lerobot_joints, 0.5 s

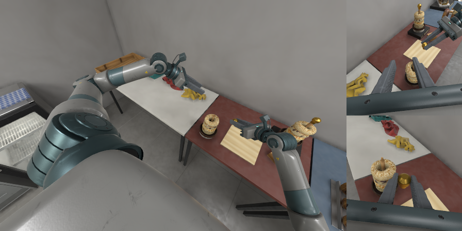R joints 32 19 -40 104 -137 60 -7, 671 34 243, 49 67 -56, 80 -59 0, 32. L joints 36 67 -31 125 -103 52 1, 604 268 408, 58 -58 -58, -71 -71 0, 44. Torso joints 890. Base. Camera 114 51 810, 48 41 -78, 64 -77 0
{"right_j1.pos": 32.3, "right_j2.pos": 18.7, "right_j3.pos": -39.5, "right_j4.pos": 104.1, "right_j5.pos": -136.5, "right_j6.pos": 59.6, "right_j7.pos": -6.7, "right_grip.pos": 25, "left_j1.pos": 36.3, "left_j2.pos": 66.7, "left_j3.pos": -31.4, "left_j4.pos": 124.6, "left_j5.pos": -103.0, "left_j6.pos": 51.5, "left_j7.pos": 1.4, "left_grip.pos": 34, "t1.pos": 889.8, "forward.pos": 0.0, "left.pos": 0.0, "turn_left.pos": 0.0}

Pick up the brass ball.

{"right_j1.pos": 35.4, "right_j2.pos": 13.8, "right_j3.pos": -42.7, "right_j4.pos": 100.9, "right_j5.pos": -135.9, "right_j6.pos": 60.4, "right_j7.pos": -8.1, "right_grip.pos": 17, "left_j1.pos": 36.3, "left_j2.pos": 66.7, "left_j3.pos": -31.4, "left_j4.pos": 124.8, "left_j5.pos": -103.1, "left_j6.pos": 51.6, "left_j7.pos": 1.6, "left_grip.pos": 34, "t1.pos": 889.8, "forward.pos": 0.0, "left.pos": 0.1, "turn_left.pos": 0.0}
